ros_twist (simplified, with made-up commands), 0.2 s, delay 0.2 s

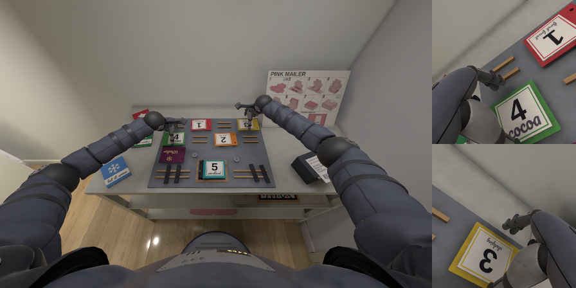R 733 -183 52, 1 0 -100, 100 0 1, 96, tips 15 -9 124, 24 102 125, 6 102 125, -10 40 66, -21 39 60. L 630 221 51, 1 0 -100, -100 -6 -1, 95, tips 15 8 124, 24 -102 125, 6 -102 125, -10 -40 66, -21 -39 60. Base. Head 0 52. Camera 125 0 616, 61 0 -79, 0 -100 0

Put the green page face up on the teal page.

right_twist: {linear: {x: 0.000, y: 0.000, z: 0.000}, angular: {x: 0.00, y: 0.00, z: 0.00}}
right_gripper: {position: 0.096}
right_thumb: {thumb_x: 0.000, thumb_y: 0.000, thumb_z: 0.000}
right_index: {index_x: 0.000, index_y: 0.000, index_z: 0.000}
right_middle: {middle_x: 0.000, middle_y: 0.000, middle_z: 0.000}
right_ring: {ring_x: 0.000, ring_y: 0.000, ring_z: 0.000}
right_little: {little_x: 0.000, little_y: 0.000, little_z: 0.000}
left_twist: {linear: {x: -0.002, y: -0.001, z: -0.058}, angular: {x: 0.00, y: 0.00, z: 0.00}}
left_gripper: {position: 0.095}
left_thumb: {thumb_x: 0.000, thumb_y: 0.000, thumb_z: 0.000}
left_index: {index_x: 0.000, index_y: 0.000, index_z: 0.000}
left_middle: {middle_x: 0.000, middle_y: 0.000, middle_z: 0.000}
left_ring: {ring_x: 0.000, ring_y: 0.000, ring_z: 0.000}
left_little: {little_x: 0.000, little_y: 0.000, little_z: 0.000}
cmd_vel: {linear: {x: 0.000, y: 0.000}, angular: {z: 0.00}}
head: {pan: 0.00, tilt: 0.00}
